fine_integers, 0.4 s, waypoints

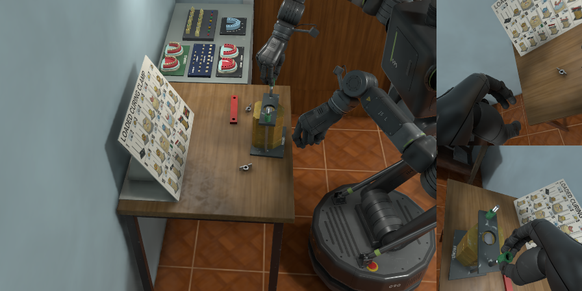R 459 -110 226, 0 0 -100, 75 66 0, 11, tips 15 34 124, 24 60 125, 6 60 125, -10 43 56, -22 41 51. L 430 221 252, 0 0 -100, -100 -1 0, 28, tips 14 -26 124, 24 -68 126, 6 -68 125, -10 -41 66, -22 -39 59. Base. Camera 804 1169 1219, -9 -71 -70, -99 15 -3
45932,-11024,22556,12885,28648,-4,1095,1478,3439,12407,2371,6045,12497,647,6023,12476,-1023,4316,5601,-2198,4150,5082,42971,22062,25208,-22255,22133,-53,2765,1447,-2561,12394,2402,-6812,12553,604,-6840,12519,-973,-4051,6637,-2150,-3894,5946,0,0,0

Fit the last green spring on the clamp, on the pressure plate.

45912,-11028,17986,12893,28658,-14,0,1518,4701,11999,2278,5562,12356,601,5310,12193,-1074,4269,5563,-2150,4130,5097,42987,22039,25205,-22256,22136,-54,2737,1460,-2544,12396,2400,-6816,12551,600,-6874,12513,-975,-4058,6648,-2130,-3890,5948,8,-8,0
